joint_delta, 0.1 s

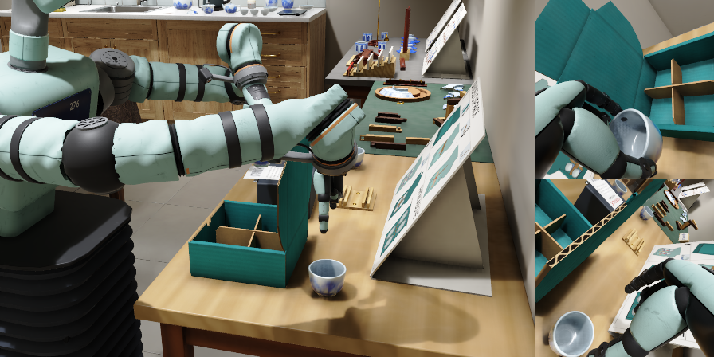R joints 100 40 -66 47 149 -95 -34, 654 -102 140, 0 0 -100, 1 100 0, 49, tips 13 -3 105, 13 82 105, 5 37 62. L joints 74 56 -32 121 108 -105 61, 485 102 169, -1 1 -100, -71 71 1, 34, tips 13 -7 104, 13 -71 105, 5 -38 53. Torso joints 164. Base. Camera 780 -904 521, -25 89 -37, 96 26 -1

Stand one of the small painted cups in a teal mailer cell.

R500500500500500500500499m500500500 L533416458430437501498485t500483498i501516498m500500500 B500500500
